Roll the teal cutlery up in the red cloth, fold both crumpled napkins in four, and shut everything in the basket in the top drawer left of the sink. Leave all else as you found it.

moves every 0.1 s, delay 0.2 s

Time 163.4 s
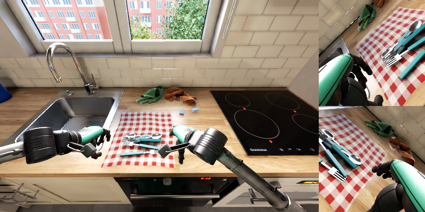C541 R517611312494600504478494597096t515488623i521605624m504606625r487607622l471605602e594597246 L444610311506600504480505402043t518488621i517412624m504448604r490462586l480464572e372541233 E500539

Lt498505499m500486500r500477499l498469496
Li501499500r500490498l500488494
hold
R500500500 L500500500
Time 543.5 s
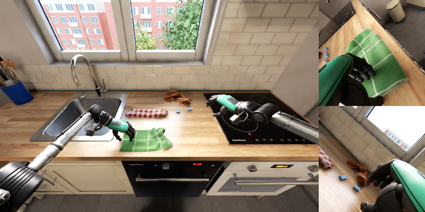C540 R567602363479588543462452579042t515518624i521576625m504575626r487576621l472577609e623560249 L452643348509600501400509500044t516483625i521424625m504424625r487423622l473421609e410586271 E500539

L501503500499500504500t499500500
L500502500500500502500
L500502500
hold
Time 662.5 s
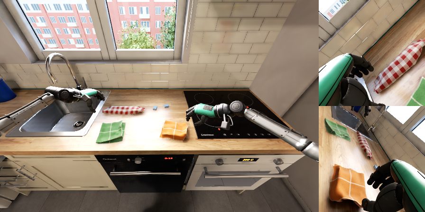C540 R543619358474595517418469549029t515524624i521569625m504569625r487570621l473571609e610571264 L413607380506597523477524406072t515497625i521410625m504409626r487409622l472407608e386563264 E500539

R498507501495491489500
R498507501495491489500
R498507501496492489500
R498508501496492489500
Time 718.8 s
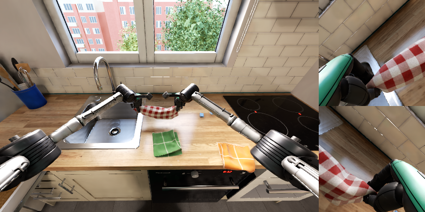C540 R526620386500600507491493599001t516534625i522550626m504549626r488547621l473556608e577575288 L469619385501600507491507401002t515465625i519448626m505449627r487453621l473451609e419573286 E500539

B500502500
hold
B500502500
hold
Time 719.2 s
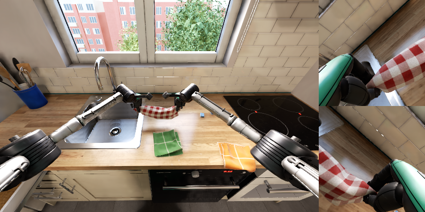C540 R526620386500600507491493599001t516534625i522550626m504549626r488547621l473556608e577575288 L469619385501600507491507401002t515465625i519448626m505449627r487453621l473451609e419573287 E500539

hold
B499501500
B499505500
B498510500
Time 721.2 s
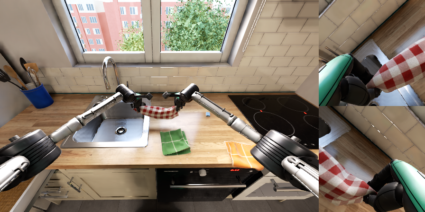C540 R526620386500600507491493599001t516534625i522550626m504549626r488547621l473556608e578575288 L469619385501600507491507401002t515465625i519448626m505449627r487453621l473451609e419573286 E500539

B498511500
B498511500
B498511500
B498511500
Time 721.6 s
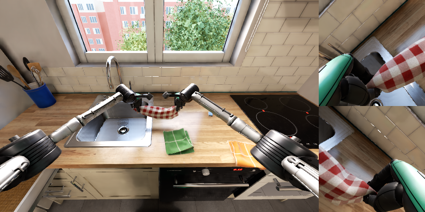C540 R526620386500600507491493599001t516534625i522550626m504549626r488547621l473556608e578575288 L469619385501600507491507401002t515465625i519448626m505449627r487453621l473451609e419573286 E500539

B498511500
B498511500
B498510500
B498510500
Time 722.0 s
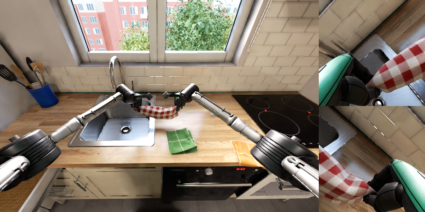C540 R526620386500600507491493599001t516534625i522550626m504549626r488547621l473556608e578575288 L469619385501600507491507401002t515465625i519448626m505449627r487453621l473451609e419573286 E500539

B499509500
B499508500
B499507500
B498507500
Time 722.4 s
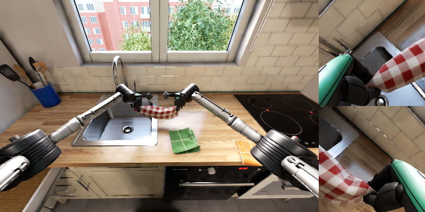C540 R526620386500600507491493599001t516534625i522550626m504549626r488547621l473556608e578575288 L469619385501600507491507401002t515465625i519448626m505449627r487453621l473451609e419573286 E500539

B499506500
B499505500
B499504500
hold
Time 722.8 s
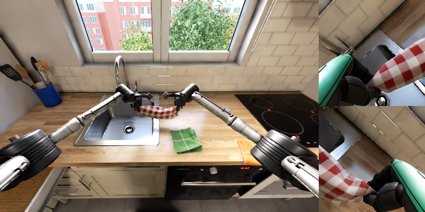C540 R526620386500600507491493599001t516534625i522550626m504549626r488547621l473556608e578575288 L469619385501600507491507401002t515465625i519448626m505449627r487453621l473451609e419573286 E500539

hold
hold
B500501500
hold
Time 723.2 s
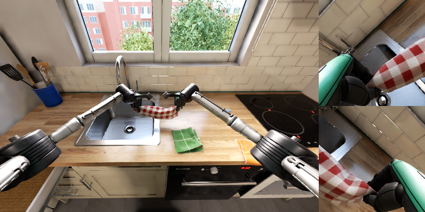C540 R526620386500600507491493599001t516534625i522550626m504549626r488547621l473556608e577575288 L469619385501600507491507401002t515465625i519448626m505449627r487453621l473451609e419573286 E500539

hold
B500501500
B500502500
B500503500
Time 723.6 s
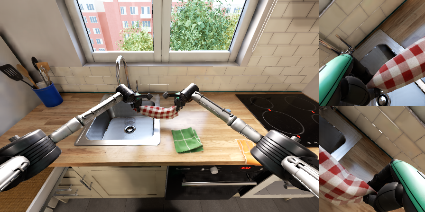C540 R526620386500600507491493599001t516534625i522550626m504549626r488547621l473556608e578575288 L469619385501600507491507401002t515465625i519448626m505449627r487453621l473451609e419573286 E500539

B499503500
B499503500
B499503500
B500503500
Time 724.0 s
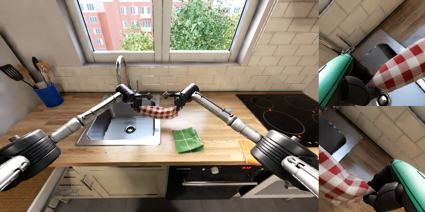C540 R526620386500600507491493599001t516534625i522550626m504549626r488547621l473556608e577575288 L469619385501600507491507401002t515465625i519448626m505449627r487453621l473451609e419573286 E500539

B500504500
B499504500
B499505500
B499505500
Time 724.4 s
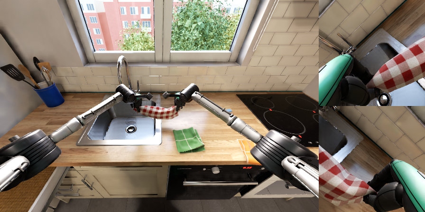C540 R526620386500600507491493599001t516534625i522550626m504549626r488547621l473556608e577575288 L469619385501600507491507401002t515465625i519448626m505449627r487453621l473451609e419573286 E500539

B499505500
B499505500
B499505500
B499505500
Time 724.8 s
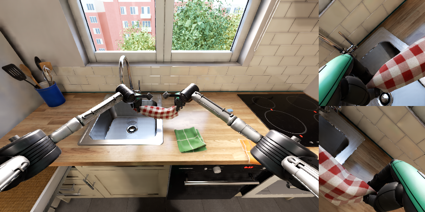C540 R526620386500600507491493599001t516534625i522550626m504549626r488547621l473556608e578575288 L469619385501600507491507401002t515465625i519448626m505449627r487453621l473451609e419573286 E500539

B499505500
B499506500
B499506500
B499506500
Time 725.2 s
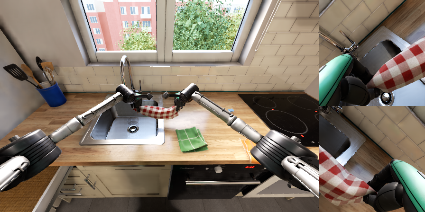C540 R526620386500600507491493599001t516534625i522550626m504549626r488547621l473556608e577575288 L469619385501600507491507401002t515465625i519448626m505449627r487453621l473451609e419573286 E500539

B499506500
B499506500
B499505500
B499505500
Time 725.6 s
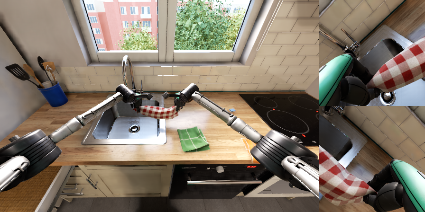C540 R526620386500600507491493599001t516534625i522550626m504549626r488547621l473556608e578575288 L469619385501600507491507401002t515465625i519448626m505449627r487453621l473451609e419573286 E500539

B499506500
B499506500
B499505500
B499505500
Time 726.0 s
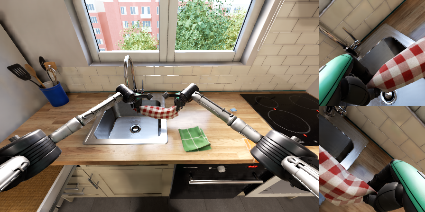C540 R526620386500600507491493599001t516534625i522550626m504549626r488547621l473556608e577575288 L469619385501600507491507401002t515465625i519448626m505449627r487453621l473451609e419573286 E500539

B499505500
B499505500
B500504500
B500504500
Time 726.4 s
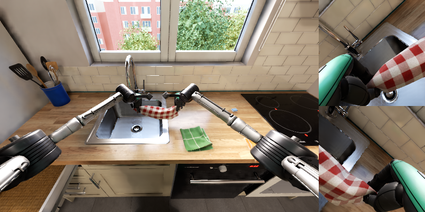C540 R526620386500600507491493599001t516534625i522550626m504549626r488547621l473556608e577575288 L469619385501600507491507401002t515465625i519448626m505449627r487453621l473451609e419573286 E500539

B499504500
B499504500
B499504500
B500503500
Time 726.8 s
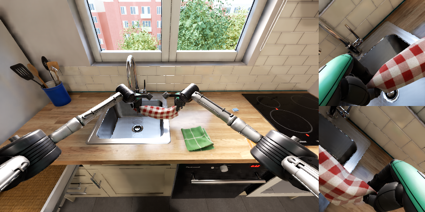C540 R526620386500600507491493599001t516534625i522550626m504549626r488547621l473556608e577575288 L469619385501600507491507401002t515465625i519448626m505449627r487453621l473451609e419573286 E500539

B499503500
hold
B500502500
hold
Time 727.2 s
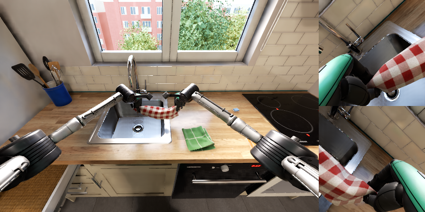C540 R526620386500600507491493599001t516534625i522550626m504549626r488547621l473556608e578575288 L469619385501600507491507401002t515465625i519448626m505449627r487453621l473451609e419573286 E500539

B500502500
hold
hold
B499502500
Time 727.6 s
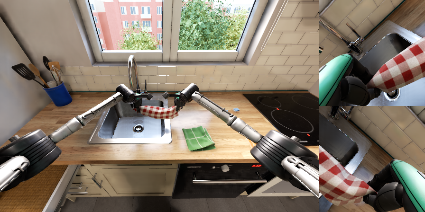C540 R526620386500600507491493599001t516534625i522550626m504549626r488547621l473556608e577575288 L469619385501600507491507401002t515465625i519448626m505449627r487453621l473451609e419573286 E500539

B498507500
B498512500
B498511500
hold
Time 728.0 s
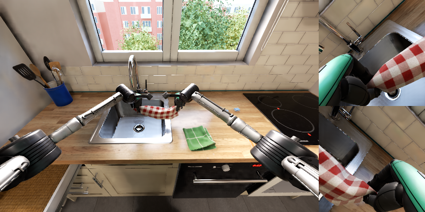C540 R526620386499600507491493599001t516534625i522550626m504549626r488547621l473556608e577575288 L469619385501600507491507401002t515465625i519448626m505449627r487453621l473451609e418573286 E500539

hold
B500501500
B500503500
B500504500
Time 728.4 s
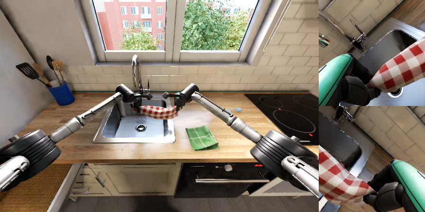C540 R526620386500600507491493599001t516534625i522550626m504549626r488547621l473556608e578575288 L469619385501600507491507401002t515465625i519448626m505449627r487453621l473451609e420573286 E500539

B499505500
B499507500
B499508500
B499508500
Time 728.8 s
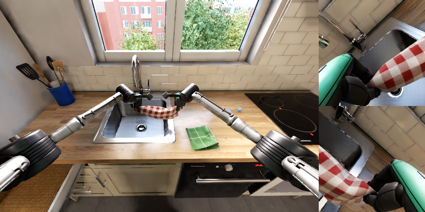C540 R526620386500600507491493599001t516534625i522550626m504549626r488547621l473556608e578575288 L469619385501600507491507401002t515465625i519448626m505449627r487453621l473451609e419573286 E500539

B498508500
B498509500
B498510500
B498510500
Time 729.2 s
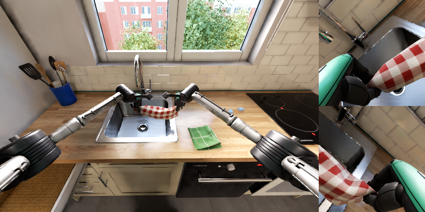C540 R526620386500600507491493599001t516534625i522550626m504549626r488547621l473556608e577575288 L469619385501600507491507401002t515465625i519448626m505449627r487453621l473451609e419573286 E500539

B498511500
B498511500
B498511500
B498511500
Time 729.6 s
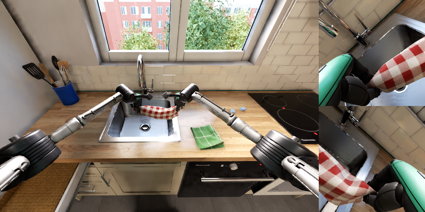C540 R526620386500600507491493599001t516534625i522550626m504549626r488547621l473556608e578575288 L469619385501600507491507401002t515465625i519448626m505449627r487453621l473451609e419573286 E500539

B498512500
B498511500
B498511500
B498510500
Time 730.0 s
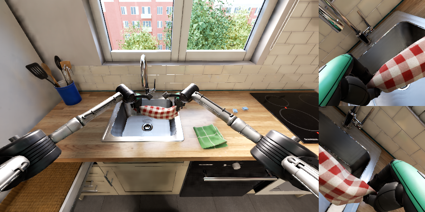C540 R526620386500600507491493599001t516534625i522550626m504549626r488547621l473556608e578575288 L469619385501600507491507401002t515465625i519448626m505449627r487453621l473451609e419573286 E500539

B498510500
B499509500
B499509500
B499508500
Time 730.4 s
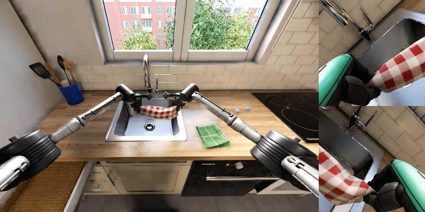C540 R526620386500600507491493599001t516534625i522550626m504549626r488547621l473556608e578575288 L469619385501600507491507401002t515465625i519448626m505449627r487453621l473451609e419573286 E500539

B498508500
B499507500
B499505500
B499504500
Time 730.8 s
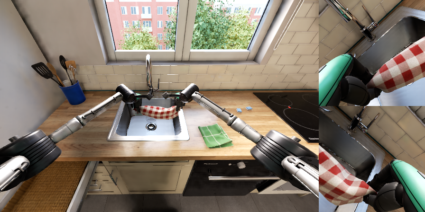C540 R526620386500600507491493599001t516534625i522550626m504549626r488547621l473556608e578575288 L469619385501600507491507401002t515465625i519448626m505449627r487453621l473451609e419573286 E500539

B499503500
B500502500
hold
hold
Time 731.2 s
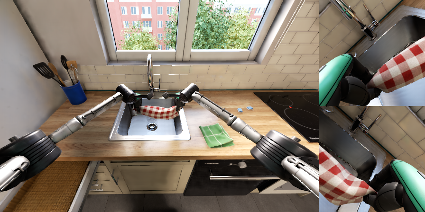C540 R526620386500600507491493599001t516534625i522550626m504549626r488547621l473556608e577575288 L469619385501600507491507401002t515465625i519448626m505449627r487453621l473451609e419573286 E500539

B500501500
hold
B499502500
hold
B499502500
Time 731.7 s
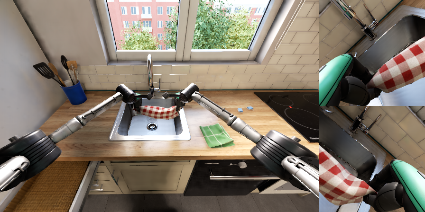C540 R526620386500600507491493599001t516534625i522550626m504549626r488547621l473556608e577575288 L469619385501600507491507401002t515465625i519448626m505449627r487453621l473451609e418573286 E500539

B500503500
B500504500
B500503500
B499503500
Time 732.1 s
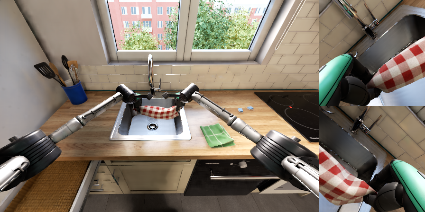C540 R526620386500600507491493599001t516534625i522550626m504549626r488547621l473556608e577575288 L469619385501600507491507401002t515465625i519448626m505449627r487453621l473451609e418573286 E500539

B499504500
B499505500
B499505500
B499505500
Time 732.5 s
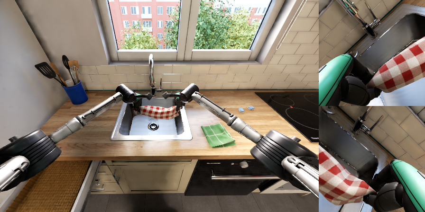C540 R526620386500600507491493599001t516534625i522550626m504549626r488547621l473556608e577575288 L469619385501600507491507401002t515465625i519448626m505449627r487453621l473451609e419573286 E500539

B499505500
B499506500
B499506500
B499506500
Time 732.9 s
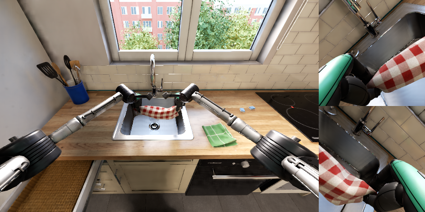C540 R526620386500600507491493599001t516534625i522550626m504549626r488547621l473556608e577575288 L469619385501600507491507401002t515465625i519448626m505449627r487453621l473451609e419573286 E500539

B499505500
B499505500
B499506500
B499506500
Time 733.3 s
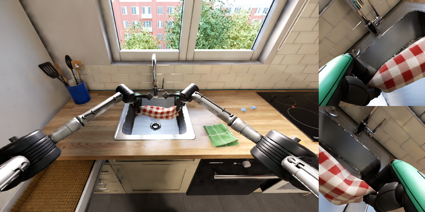C540 R526620386500600507491493599001t516534625i522550626m504549626r488547621l473556608e577575288 L469619385501600507491507401002t515465625i519448626m505449627r487453621l473451609e419573286 E500539

B499506500
B499505500
B499505500
B499505500
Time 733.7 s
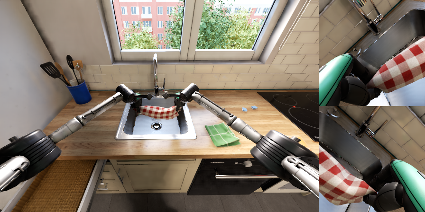C540 R526620386500600507491493599001t516534625i522550626m504549626r488547621l473556608e577575288 L469619385501600507491507401002t515465625i519448626m505449627r487453621l473451609e419573286 E500539

B499505500
B499504500
B500504501
B500504500
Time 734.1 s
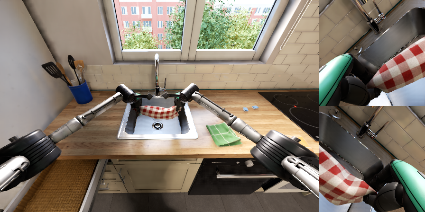C540 R526620386500600507491493599001t516534625i522550626m504549626r488547621l473556608e577575288 L469619385501600507491507401002t515465625i519448626m505449627r487453621l473451609e418573286 E500539

B499504500
B499503500
B500503500
hold
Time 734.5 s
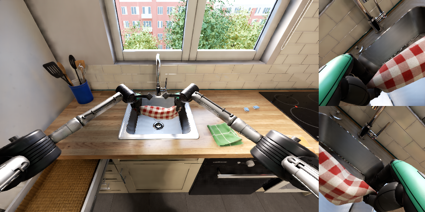C540 R526620386500600507491493599001t516534625i522550626m504549626r488547621l473556608e577575288 L469619385501600507491507401002t515465625i519448626m505449627r487453621l473451609e419573286 E500539

B499502500
hold
hold
B500501500
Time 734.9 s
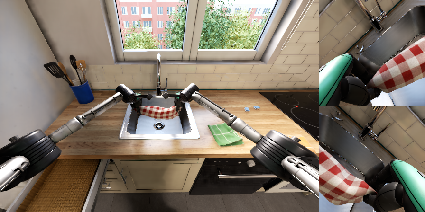C540 R526620386500600507491493599001t516534625i522550626m504549626r488547621l473556608e577575288 L469619385501600507491507401002t515465625i519448626m505449627r487453621l473451609e419573286 E500539

B499502500
B495506500
B490511500
B484517500
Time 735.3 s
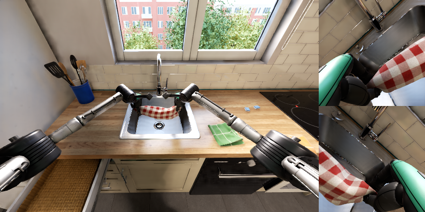C540 R526620386500600507491493599001t516534625i522550626m504549626r488547621l473556608e577575288 L469619385501600507491507401002t515465625i519448626m505449627r487453621l473451609e418573286 E500539

B480522500
B475527500
B471531500
B467535500
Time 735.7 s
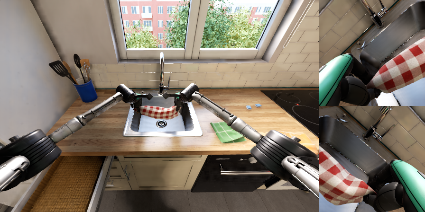C540 R526620386499600507491493599001t516534625i522550626m504549626r488547621l473556608e577575288 L469619385501600507491507401002t515465625i519448626m505449627r487453621l473451609e418573286 E500539

B465538500
B464539500
B463540500
B462541500
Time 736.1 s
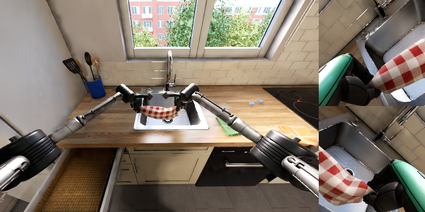C540 R526620386499600507491493599001t516534625i522550626m504549626r488547621l473556608e577575288 L469619385501600507491507401002t515465625i519448626m505449627r487453621l473451609e418573286 E500539

B463540500
B465538500
B467536500
B470533500
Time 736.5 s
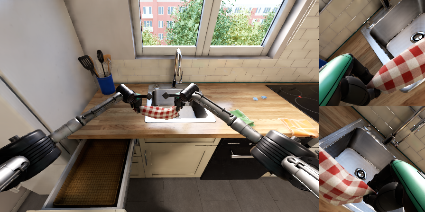C540 R526620386500600507491493599001t516534625i522550626m504549626r488547621l473556608e577575288 L469619385501600507491507401002t515465625i519448626m505449627r487453621l473451609e419573286 E500539

B474528501
B478524501
B482519500
B488513499
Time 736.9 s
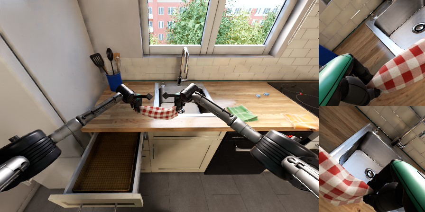C540 R526620386500600507491493599001t516534625i522550626m504549626r488547621l473556608e576575288 L469619385501600507491507401002t515465625i519448626m505449627r487453621l473451609e418573286 E500539

B493507500
B497505500
B498509500
B497517500
